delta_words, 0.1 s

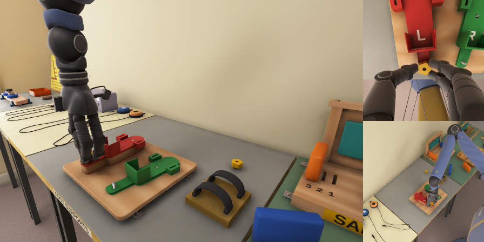R -247 253 469, -1 100 0, 71 0 -70, 22, tips 0 -23 177, 15 22 177, -15 21 177. Camera 1112, 0 34 94, 100 0 0

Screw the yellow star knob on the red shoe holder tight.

R right 1 up 1 away 1 cw 18 close 16t500525488i500483493m500485494
